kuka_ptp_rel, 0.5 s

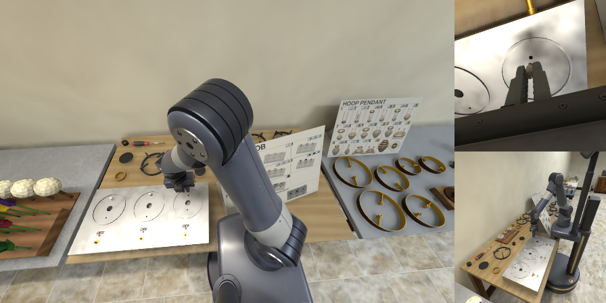R joints -53 37 103 0 41 53, 294 312 128, 0 0 -100, 0 -100 0, 10. Torso joints 581. Base. Camera 13 148 778, 59 -5 -81, -9 -100 0

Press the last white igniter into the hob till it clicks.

PTP_REL {A1 -0.54, A2 2.30, A3 0.78, A4 0.03, A5 -3.10, A6 0.51}
GRIP(0.2)
